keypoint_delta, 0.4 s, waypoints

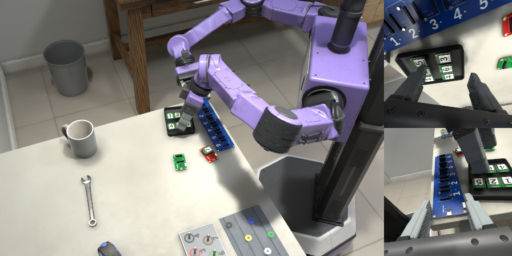R 37 1015 1053, 34 40 -85, -93 0 -37, 59. L -12 985 931, -37 93 -7, -15 -13 -98, 74. Camera 1033, 1 74 67, 100 -1 0

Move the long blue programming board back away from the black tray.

R500500500491500496509500503 L551497506499513528587515489
